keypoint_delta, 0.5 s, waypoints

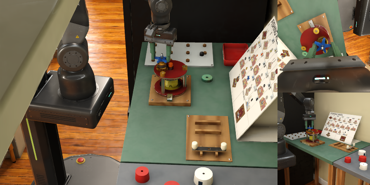R 46 891 1472, 0 100 0, -93 0 36, 48. Base. Camera 1041, -2 58 81, 100 4 0

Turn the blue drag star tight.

R504500504438500464563501532 B500500500
